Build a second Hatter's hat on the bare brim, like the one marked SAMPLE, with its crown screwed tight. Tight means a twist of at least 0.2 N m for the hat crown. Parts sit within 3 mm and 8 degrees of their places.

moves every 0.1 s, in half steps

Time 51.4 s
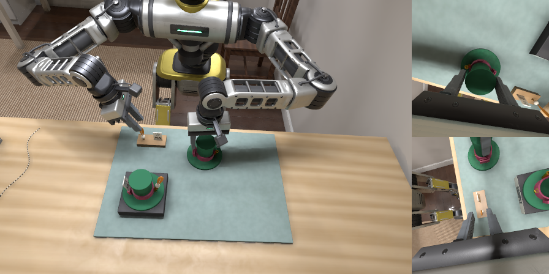C554 R459657370542591503499503400028e383637405 L508666359500600500401500487058e578619376

R507542500503508500500 L500500500500488500460
R504544501503508500500 L500500500500500500490
R504532501501504498472 L500500500500526500490
L500500500500568500490
R500502500 L500500500500596500500
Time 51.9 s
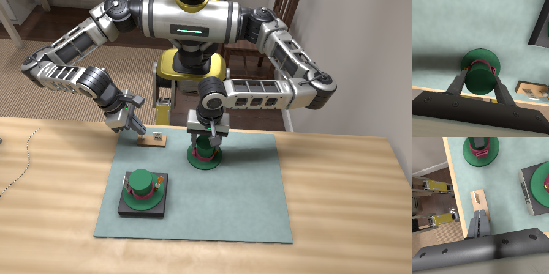C554 R460665370543590502495505400001e382641408 L508666359500600500400500508058e578619376

L500500500500604500500e500492500
L500500500500606500500
L500500500500606500500
L500500500500606500500
L500500500500606500500
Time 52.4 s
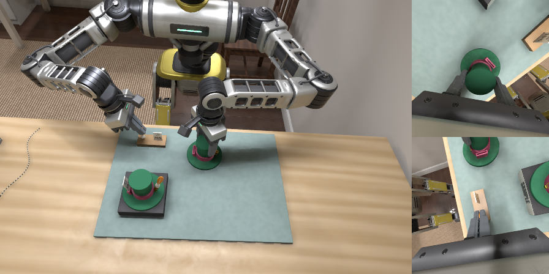C554 R460665370543590502495505400001e382641408 L508666359500600500460500592058e578618376

L500500500500606500500
L500500500500606500500
L500500500500606500500
L500500500500606500500
R500492500 L500500500500606500500
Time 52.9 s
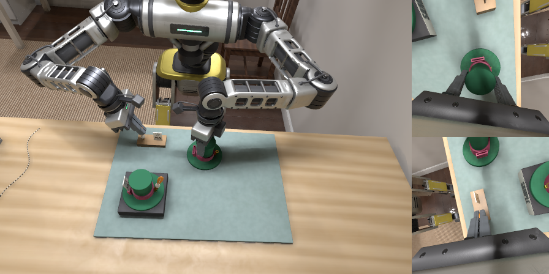C554 R460664370543590502495505400001e382641408 L508666359500600500554500584058e578619376

R500474500 L500500500500606500500
R500458500 L500500500500608500500
R500452500 L500500500500608500500
R500454500 L500500500500606500500
R500460500 L502500501500606500500
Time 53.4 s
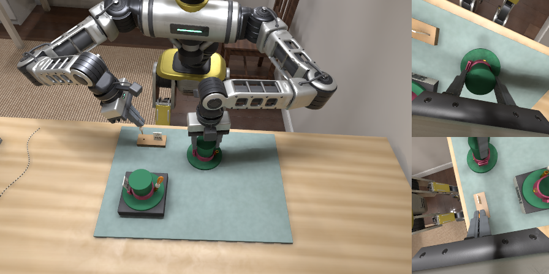C554 R460653370543590502495505400001e383637405 L508666359500600500600500502058e578619376

R500472500 L502500501500584500500
L502500501500542500500
R502498501
hold
L502500501500506500500
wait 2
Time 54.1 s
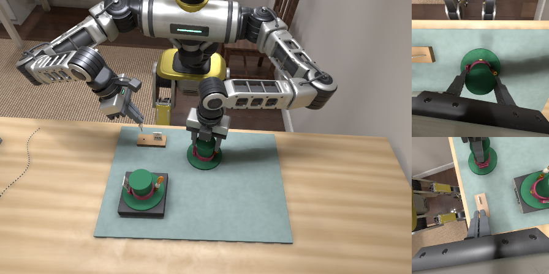C554 R460651370543590502495505400001e384635403 L508666359500600500597500476058e578619376

L500500500500506500515
hold
hold
hold
L502488501
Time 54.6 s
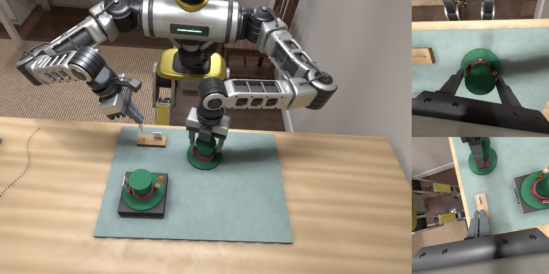C554 R460651370543590502495505400001e384635403 L508666359500600500596500473073e578619376

L502466501500498500500
L506456502503492502500
L513466502510480507500
L522484503513472509500e531496512
L525496503515468510500e533502516
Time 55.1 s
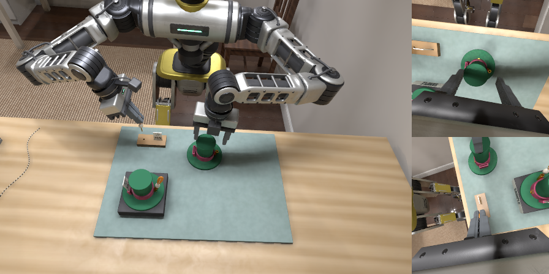C554 R460651370543590502495505400001e384635404 L512658360494600506599507489073e582616377

L524500505515468510500
L524502505515468510500
L525504503514468512500
L523504502514468512500
L522502503515468510500
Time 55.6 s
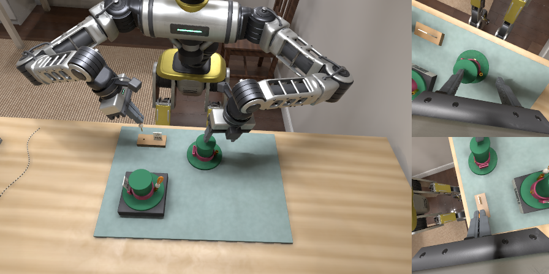C554 R460651370543590502495505400001e384635404 L518659361480597515596517520073e591619383

L522502503513468509500
L523502502513468509500
L523502502514468512500
R500486500 L522502501514468512500
R501462498 L523502502514468512500
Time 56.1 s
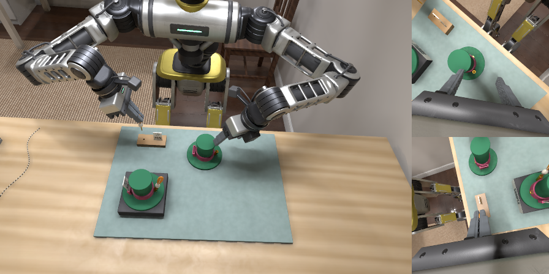C554 R460649370543590502495505400001e384635403 L524659361465592519584521551073e600622391

R521450495500502503500 L524500500515470510500
R556454490500502507500 L523502502515470510500
R584470486499500512500e567452430 L523502499514468512500
R599488482498500513500e577452432 L524502500512468511500
R604500481498502513500e591464437 L523500499513468509500
